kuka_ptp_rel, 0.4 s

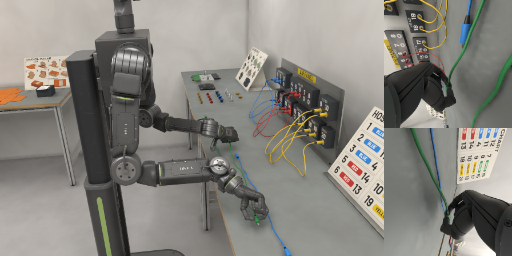R joints -13 14 -1 101 -42 -54 13, 421 -401 29, 1 -74 -68, 99 -6 8, 3, tips 14 27 90, 16 48 92, 6 37 55, -8 34 50, -17 33 46. L joints -1 2 -29 92 -57 -72 21, 455 184 29, 7 73 -67, -100 4 -6, 3, tips 14 -27 90, 16 -48 92, 6 -37 55, -8 -33 50, -18 -33 46. Torso joints 880. Base. Camera 169 -1204 687, 7 92 -38, 99 -10 -5

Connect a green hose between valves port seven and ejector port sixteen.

R: PTP_REL {A1 -0.58, A2 0.56, A3 0.35, A4 10.26, A5 3.95, A6 -7.71, A7 -6.84}
R: GRIP(0.0)
R: SET_thumb({thumb_x 0.4, thumb_y 2.5, thumb_z -1.6})
R: SET_index({index_x 0.3, index_y -0.9, index_z -0.8})
R: SET_middle({middle_x 0.0, middle_y 1.0, middle_z -0.5})
R: SET_ring({ring_x -0.9, ring_y 0.9, ring_z -1.2})
R: SET_little({little_x -0.3, little_y 1.0, little_z -1.8})
L: PTP_REL {A1 -1.45, A2 -3.71, A3 1.75, A4 9.17, A5 -1.16, A6 -3.19, A7 -9.76}
L: GRIP(0.0)
L: SET_thumb({thumb_x 0.0, thumb_y -2.4, thumb_z -0.8})
L: SET_index({index_x 0.2, index_y 1.0, index_z -1.0})
L: SET_middle({middle_x 0.0, middle_y -1.0, middle_z -1.5})
L: SET_ring({ring_x 0.0, ring_y -1.0, ring_z -0.7})
L: SET_little({little_x -0.4, little_y -1.0, little_z -1.6})
